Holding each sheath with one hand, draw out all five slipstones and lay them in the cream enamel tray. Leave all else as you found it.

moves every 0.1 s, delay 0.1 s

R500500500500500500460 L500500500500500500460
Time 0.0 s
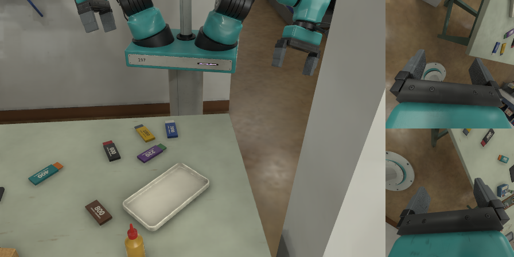C536 R428586497525588460475466409094 L564606469476587457408466482094

R500500499500499500460 L499500500501498501460
R500500497500498501460 L498501499501496503460
R501501492499495503463 L496502497503490506462
R502502486498492504500 L493503496506482511500
R502503481497489505500 L489504494508475515500
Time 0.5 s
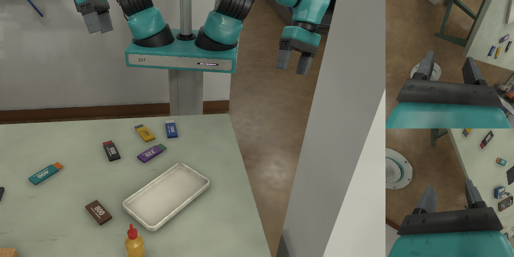C536 R428587494525589461481465408057 L563606469475587457413460471057

R503503477496486506500 L486505492510470519500
R503504476496485507500 L484505491511468520500
R503504475496484508500 L484505492512467521500
R503504476496484508500 L484504492513467521500
R504506475496484507500 L483505492514467521500
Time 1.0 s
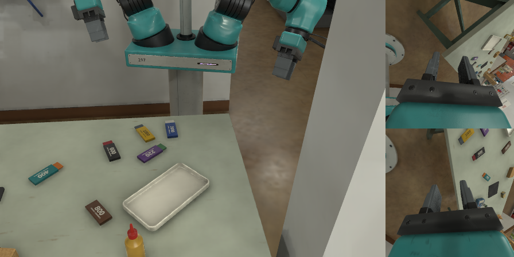C536 R429588482524589462511458410042 L555609465468585458462448423042

R503506477496485507500 L483504492514468521500
R503507477496485507500 L483504492514468521500
R504507477496484507500 L482505491514468521500
R504508477496484507500 L482504491515468521500
R504508477496485507500 L482504492516469521500
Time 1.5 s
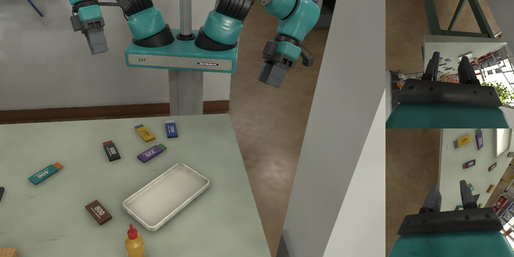C536 R431592469523590463542456421042 L545611460460582458533470410042

R503508477497484507500 L481503492517469521500
R503508478497484507500 L480503492517469521500
R504509478496484506500 L480503491517469521500
R504510479496484506500 L481503492518470521500
R504510479496485507500 L480503492519470521500
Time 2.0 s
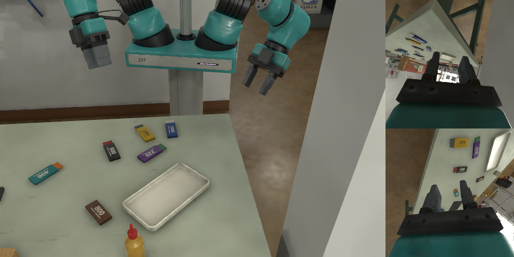C536 R433597457523590464569459440042 L535613455453578458580518443042

R504510480496485507500 L480501491519471521500
R504511480497484506500 L480501491519471521500
R504512480497484506500 L479502491519471522500
R504512481496484507500 L479501492520472522500
R504512482496484507500 L480501492521473522500
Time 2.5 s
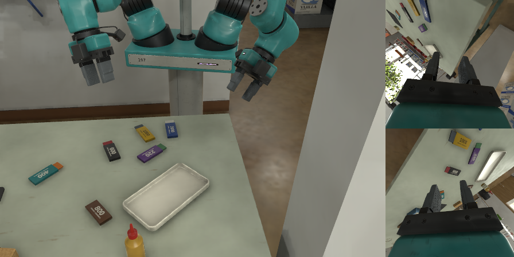C536 R435603446522591465588466466042 L523614451445572458578562505042

R504513482497484506500 L479501492521473522500
R505513482497484506500 L479500491522473521500
R505513482496484506500 L478500491522473522500
R504514483496484506500 L478500491522474522500
R504515484497484506500 L479500491523474522500
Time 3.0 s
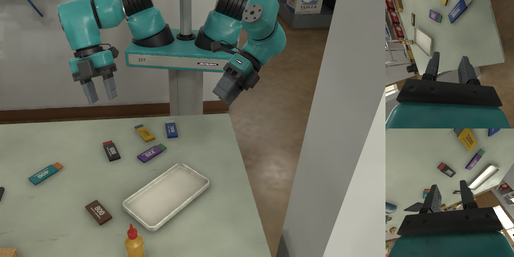C536 R438609436522592466597476497042 L512614446438566456531571563042

R504514484497484506500 L479499491524475522500
R505515484497484506500 L479498491524476523500
R504516485497484506500 L478499492524476523500
R504516486496484506500 L478499491524476522500
R504515486496484506500 L478498491524477523500
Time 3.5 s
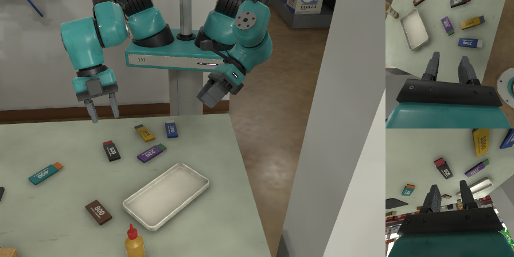C536 R440618428521592468595488528042 L500613441433558455470534589042

R505516487497484506500 L479498491525478523500
R504515488497485505500 L481498492524480522500
R503513490497487504500 L482498493521483519500
R503509493498491503500 L487498494515487514500
R502506496499495502500 L492499497510492509500
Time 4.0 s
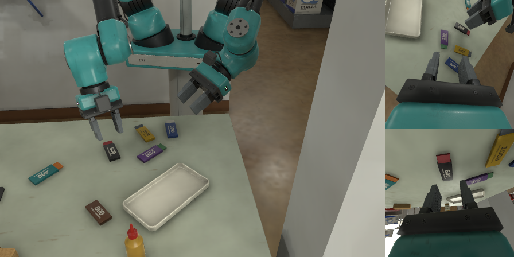C536 R442625421521593469585499553042 L489612437428551453436479574042

R500502498499497501500 L496500498505496505500
R500501499
L500500500
hold
hold
hold
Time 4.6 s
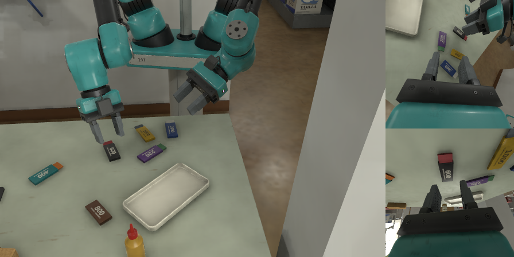C536 R442626420521593469583500556042 L488612436427550452434470569042

R500502499500501500500
R500505498500502500500
R501511497500504500500
R502515495500506500500
R502518493500507500500
R501516493500507500500
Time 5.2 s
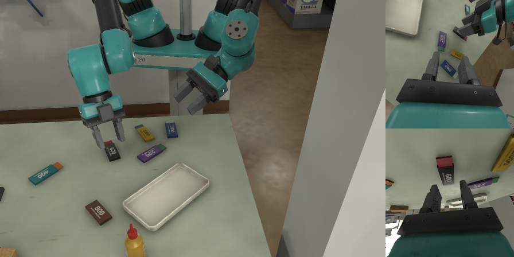C536 R443631419519593468586500552042 L488612436427550452434470569042

R501512496500505500500
R501506497500503500500
R501503499
hold
R500500500
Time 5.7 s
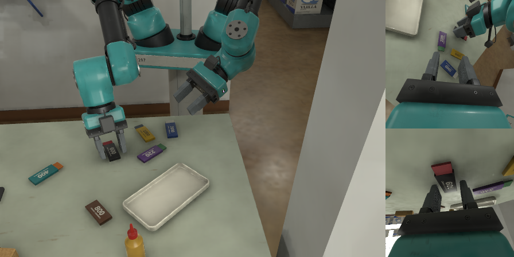C536 R443636417517593467590500544042 L488612436427550452434470569042

R500500500500500500460
R500500500500500500460
R500500500500500500460
R500500500500500500467
hold
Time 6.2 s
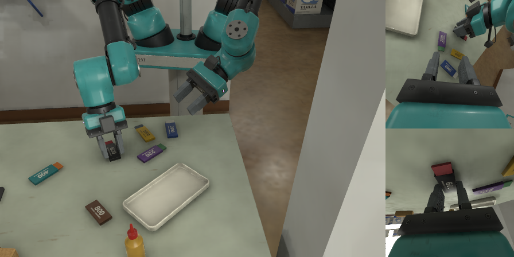C536 R443636417517593466590500544029 L488612436427550452434470569042

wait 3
R500495501 L499500500502499502500
R500488502 L497501501504497504500
R500480503500501499500 L493502502508495509500
R501478504501503496500 L490503503512493514500
R505483506503507490500 L488503503516490518500
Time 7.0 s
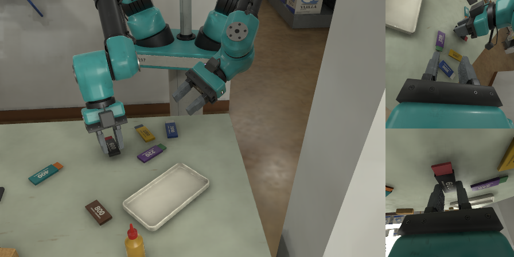C536 R443631418517593466590499544028 L486613437426548452434461564042

R509491507505511484500 L486503502519488521500
R514495507507515476500 L486502501520488523500
R519495507509519470500 L488501499520488523500
R523493505511520467500 L490499497520489523500
R525490501511519465500 L490499496520489524500
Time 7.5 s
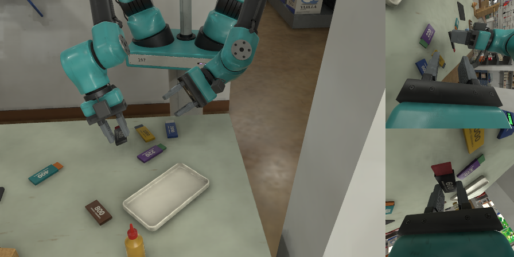C536 R449626421541586468591464520028 L479614437420534450447421530042

R524489496511518464500 L492499494519488524500
R523487493511518464500 L494498492518488524500
R520485489510517465500 L496498491518488524500
R515484487509516467500 L498498490517488523500
R510487487507513472500 L500498489515490521500
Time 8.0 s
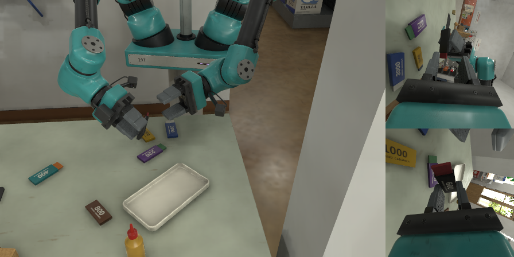C536 R462619419575554462551416482028 L475613434420517442487402489042

R505491490504509479500 L502499490512492518500
R502495494502505488500 L502499494508494513500
R501498497501502495500 L501499497504496507500
hold
L500501499500500501500
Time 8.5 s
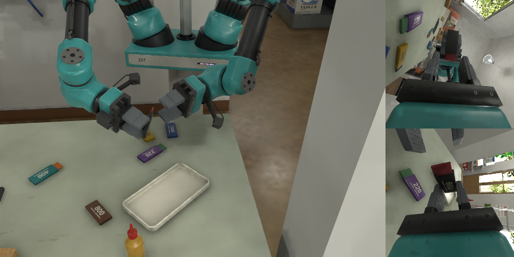C536 R465615414583531454518406470028 L476612430425507434517406470042

hold
L500500500
hold
hold
hold
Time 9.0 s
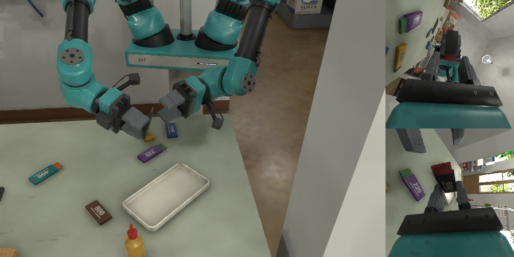C536 R465615414583531454518406470028 L476612429425507434518406470042

L499500499
L497500497
L494500493
L491500491
L491500491
L493499492
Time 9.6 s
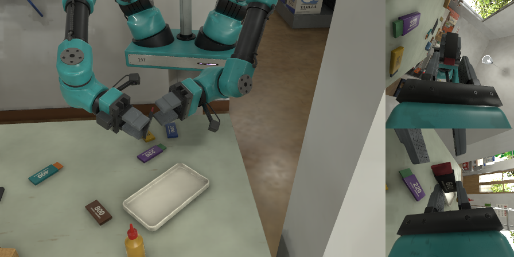C536 R465615414583531453518406470028 L473612426425507434518406470042

L496500496
hold
hold
L500500499
L500500499500499500460
L500500500500499500460
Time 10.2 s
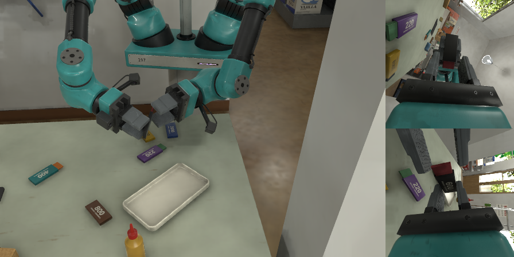C536 R465615414583531454518406470028 L471612425425507434518406470042

L500500501500500500463
L500500500
hold
hold
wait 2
L501499504
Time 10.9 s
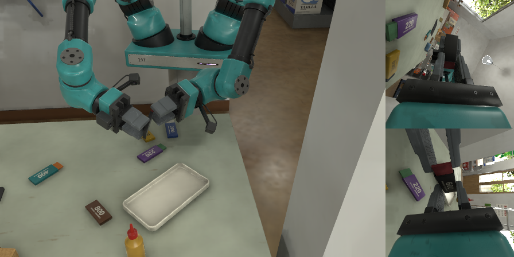C536 R465615414583531453518406470028 L471612425426507434518406470024

L502497510
L504493522
L506490532
L507489537
L506489537500501500500
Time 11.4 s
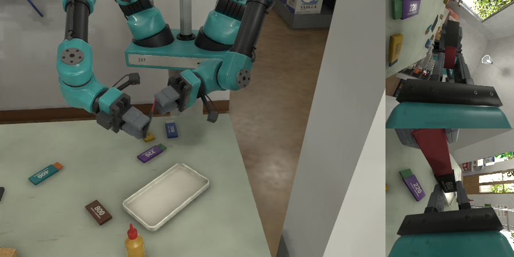C536 R465615414583531454518406470028 L473609435426507433518406470024

R499501501500500501500 L503491527500502499500
R496503503499498504500 L499493516498504498500
R488508507498496511500 L492493509495509495500
R480514511496493519500 L487491507492515490500
R473517514494489527500 L485493504489519483500
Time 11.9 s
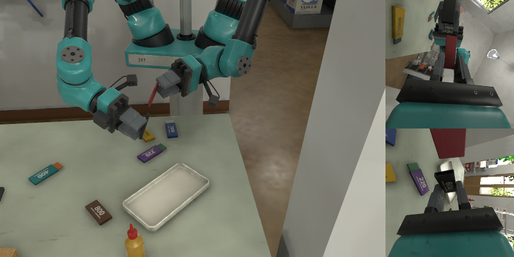C536 R461618417581539456530408473028 L472605446420508440510404473024

R469520516493485533500 L486499500487522478500
R469518513492483536500 L493506491486520475500
R471515509491482537500 L500511481484518472500
R477510503491480536500 L507515470483515471500
R482507498490479535500 L511517461483511470500
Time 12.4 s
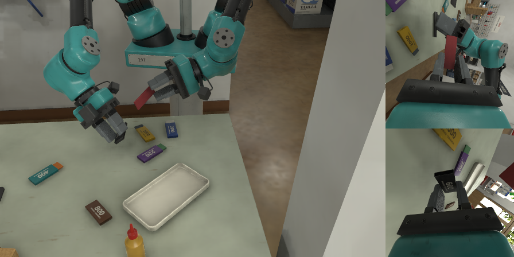C536 R446627423555577468581442502028 L469607441412534467462408504024

R491503494490479533500 L515519451482508470500
R497500491490479531500 L517517443480506470500
R503500489492482525500 L518517437479504471500
R505502490494487517500 L516515435478502472500
R504510493496493510500 L514516434477501473500
